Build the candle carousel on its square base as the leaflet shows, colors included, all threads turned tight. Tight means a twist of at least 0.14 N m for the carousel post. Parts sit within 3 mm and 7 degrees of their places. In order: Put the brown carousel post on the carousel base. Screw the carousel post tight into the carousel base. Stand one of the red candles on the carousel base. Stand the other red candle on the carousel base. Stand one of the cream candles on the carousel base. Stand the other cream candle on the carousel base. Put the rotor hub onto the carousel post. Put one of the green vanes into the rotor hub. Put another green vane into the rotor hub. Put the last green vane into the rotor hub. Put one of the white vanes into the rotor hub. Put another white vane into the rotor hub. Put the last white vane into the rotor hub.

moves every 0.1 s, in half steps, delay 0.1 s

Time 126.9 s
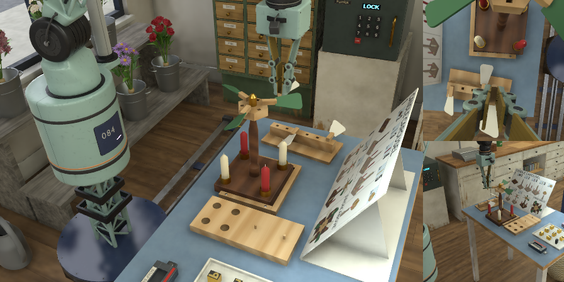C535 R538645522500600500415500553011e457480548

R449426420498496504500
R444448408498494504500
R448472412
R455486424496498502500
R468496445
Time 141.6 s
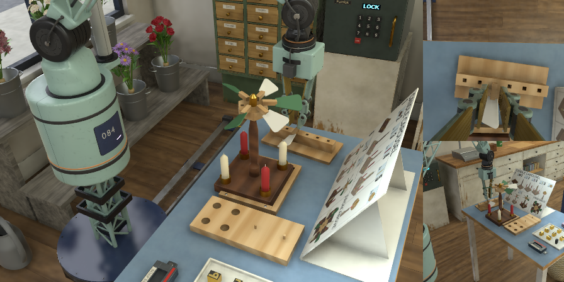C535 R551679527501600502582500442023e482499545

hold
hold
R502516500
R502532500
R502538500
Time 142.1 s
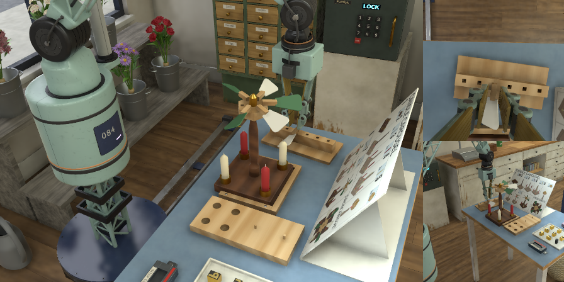C535 R551681527502600502582500442023e482500544

R500530500
R500516500
hold
hold
R500498500500500500477
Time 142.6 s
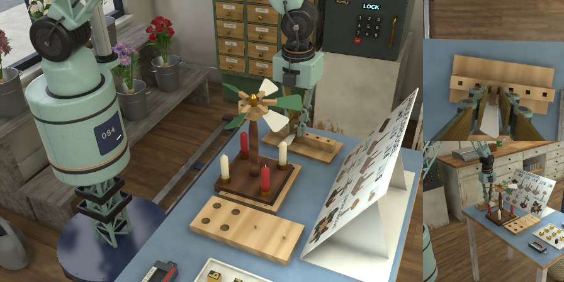C535 R551686527501600502582500442023e486504543

hold
R500500500
hold
hold
hold
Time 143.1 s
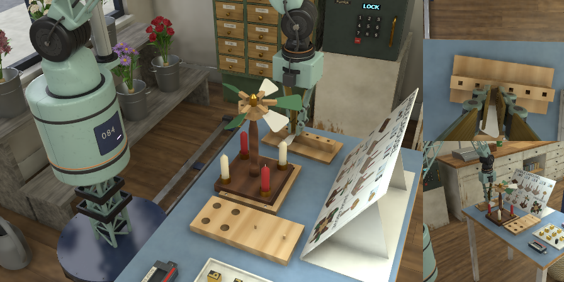C535 R551686527501600502582500442011e486503543

hold
R502500500500500502500
R502496500498500506500
R502488500
R502478500
R500472500
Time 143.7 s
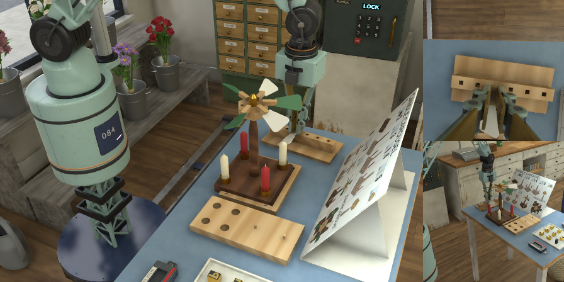C535 R551684527499600502582502442011e487504544

R500474500
R498484500
hold
R500500500
hold
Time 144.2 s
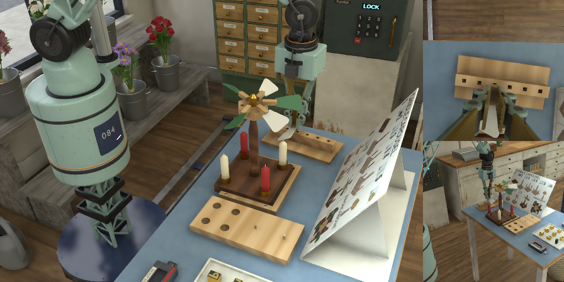C535 R551680527499600501582502442011e484501545

R500498500
R502484500
R504464498500502500500
R508434492500508500500
R513412485500516500500
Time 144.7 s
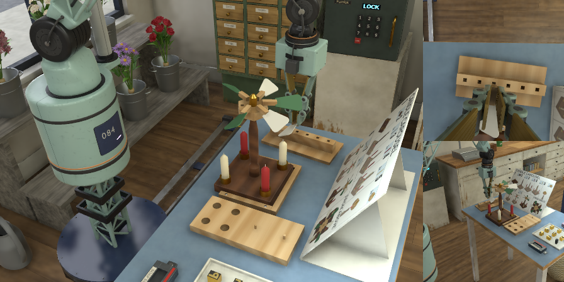C535 R552675527499600501581502442011e482499545

R517394477500522502500
R519386469500526502500
R514384459500530500500
R506386452500530500500
R498390444500530500500
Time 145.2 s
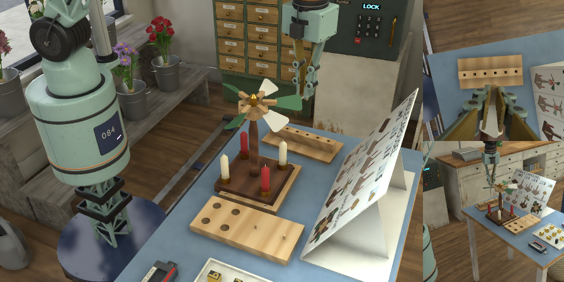C535 R555647520500600501566501425011e469489546

R487394440500530500500
R473400435500530500500
R463406432498530500500
R449416428498530502500
R435424429498530502500
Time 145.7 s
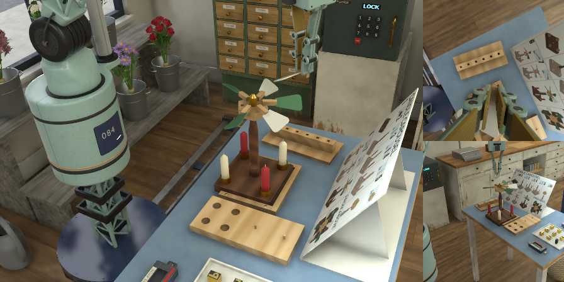C535 R549621504502600501544500410011e454479543

R419442429500530502500
R405458436500530502500
R396482444500530502500
R388504457498530502500
R391534473498530502500
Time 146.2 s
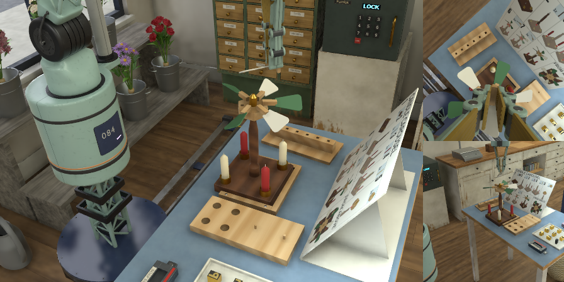C535 R526610488504600502519501402011e435471540

R401556490498526504500
R428568501498518504500
R452568506498510504500
R476554507500506504500
R490538504
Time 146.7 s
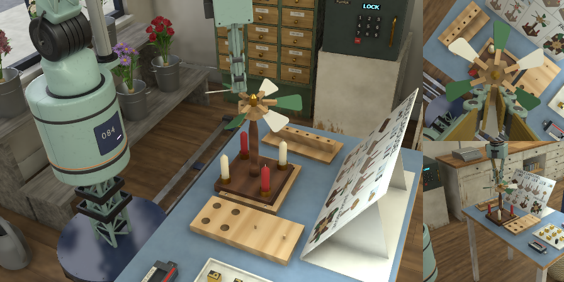C535 R507624486504600500502500400011e426467539

R496518502
hold
hold
R500500500
hold
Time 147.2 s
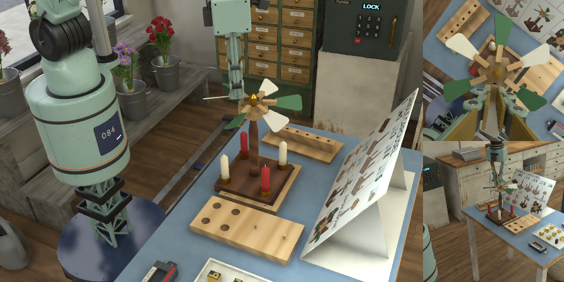C535 R506627487503600501501501400011e428468538

R500504498
R500508498
R500512498
R500512500
R500510500
